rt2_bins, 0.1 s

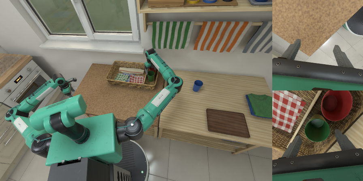R 681 -486 144, 0 0 -100, 35 -94 0, 86. L 542 247 184, 1 0 -100, -99 -16 -1, 84. Base. Camera -180 -302 1038, 59 0 -80, -16 -98 -11

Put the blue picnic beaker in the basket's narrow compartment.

0 126 126 130 128 128 128 56 128 128 128 128 128 128 60 128 128 128
